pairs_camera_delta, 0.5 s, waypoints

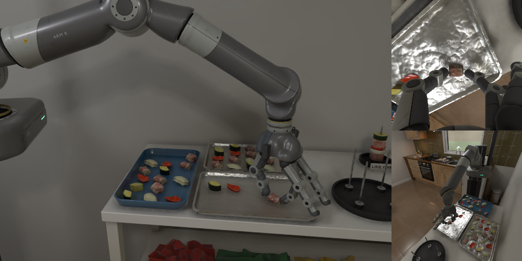R 212 163 870, 3 94 33, 72 21 -66, 36, tips 0 -31 176, 30 119 161, 0 28 178, -30 119 162. Base. Camera 491, -1 -94 -35

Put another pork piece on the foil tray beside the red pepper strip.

position x=-14 y=-34 z=-1 rotation rx=-0.3 ry=+0.1 rz=+0.2 grip=+1 thumb thumb_x=+0 thumb_y=+0 thumb_z=+0 index index_x=+0 index_y=+6 index_z=-5 middle middle_x=+0 middle_y=+1 middle_z=+0 ring ring_x=+0 ring_y=+4 ring_z=-4 | base forward=+0 left=+0 turn_left=+0.0
